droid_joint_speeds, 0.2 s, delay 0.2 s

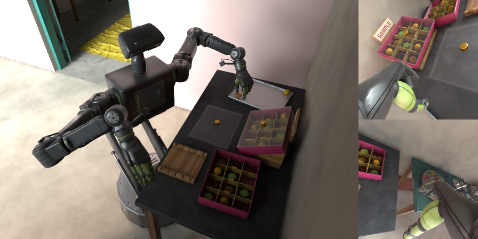R joints 98 63 -63 123 -100 97 -124, 422 -250 238, 0 0 -100, 100 0 0, 96, tips 15 -12 123, 21 106 124, 4 106 125, -13 107 122, -28 104 102. L joints 81 129 -80 123 113 -55 -28, 244 484 104, 2 -1 -100, -96 28 -2, 33, tips 15 -14 125, 15 -80 126, 6 -44 74, -9 -40 66, -22 -39 59. Torso joints 328. Base. Camera 985 -504 1053, -58 44 -69, 61 79 -2

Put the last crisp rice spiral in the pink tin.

[-0.01, 0.01, 0.00, 0.01, -0.01, -0.01, 0.00, 0.00, 0.000, 0.000, 0.000, 0.000, 0.000, 0.000, 0.000, 0.000, 0.000, 0.000, 0.000, 0.000, 0.000, 0.000, 0.000, 0.24, 0.19, -0.33, -0.49, 0.15, -0.26, -0.69, 0.65, 0.000, 0.000, 0.000, 0.000, 0.000, 0.000, 0.000, 0.000, 0.000, 0.000, 0.000, 0.000, 0.000, 0.000, 0.000, 0.005, 0.000, 0.000, 0.00]
